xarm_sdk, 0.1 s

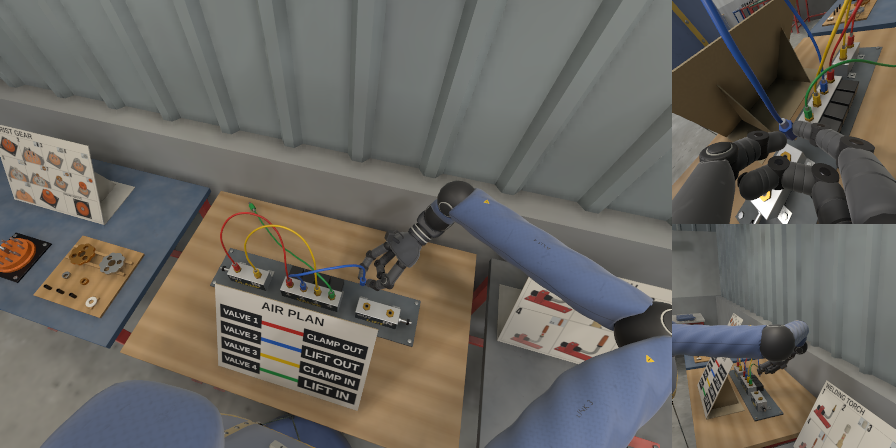R 594 -84 172, -63 50 -60, 77 52 -37, 0, tips 0 -8 169, 15 19 176, -15 -25 119. Base. Camera 195 -134 1063, 52 19 -84, 33 -94 -1
arm.set_servo_cartesian([594.0, -84.4, 172.2, -148.0, -45.1, 100.0])
arm.set_gripper_position(0)
arm.move_thumb(0.0, -8.0, 169.3)
arm.move_index(15.2, 19.4, 176.5)
arm.move_middle(-15.2, -25.2, 118.9)
base.move(0.0, 0.0, 0.0)

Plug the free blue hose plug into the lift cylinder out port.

arm.set_servo_cartesian([568.9, -106.2, 141.0, -143.6, -44.4, 95.8])
arm.set_gripper_position(3)
arm.move_thumb(0.0, 7.1, 159.2)
arm.move_index(15.2, 0.1, 169.2)
arm.move_middle(-15.2, -25.3, 118.7)
